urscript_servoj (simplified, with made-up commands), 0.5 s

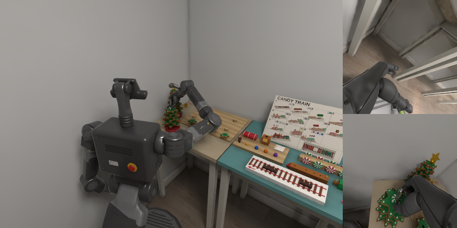R joints 84 26 -53 83 84 -82 22, 542 -39 1038, -26 26 -93, 79 61 -5, 15, tips 15 24 125, 15 64 126, 6 44 65, -10 43 57, -22 42 52. L joints -12 13 -29 62 127 -38 -47, 180 0 494, -18 -96 -22, -94 10 33, 96, tips 15 12 123, 21 -106 124, 4 -106 125, -13 -107 122, -28 -104 102. Torso joints 239. Base. Camera -620 -468 1670, 82 31 -49, 32 -95 -6
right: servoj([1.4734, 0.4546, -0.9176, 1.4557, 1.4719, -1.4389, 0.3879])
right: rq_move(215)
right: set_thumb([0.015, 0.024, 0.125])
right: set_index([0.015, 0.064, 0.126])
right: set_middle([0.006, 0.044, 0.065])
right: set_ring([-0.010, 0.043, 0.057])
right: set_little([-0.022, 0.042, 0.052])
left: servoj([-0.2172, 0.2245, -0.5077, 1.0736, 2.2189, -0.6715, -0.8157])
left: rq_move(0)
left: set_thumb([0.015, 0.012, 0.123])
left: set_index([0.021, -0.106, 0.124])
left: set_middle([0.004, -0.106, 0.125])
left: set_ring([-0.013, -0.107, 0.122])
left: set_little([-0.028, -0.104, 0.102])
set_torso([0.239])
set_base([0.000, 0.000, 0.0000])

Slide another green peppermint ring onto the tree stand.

right: servoj([1.4706, 0.4547, -0.9188, 1.4543, 1.4705, -1.4373, 0.3849])
right: rq_move(255)
right: set_thumb([0.015, 0.031, 0.123])
right: set_index([0.016, 0.056, 0.124])
right: set_ring([-0.010, 0.043, 0.058])
right: set_little([-0.022, 0.041, 0.053])
set_base([0.000, 0.000, -0.0001])
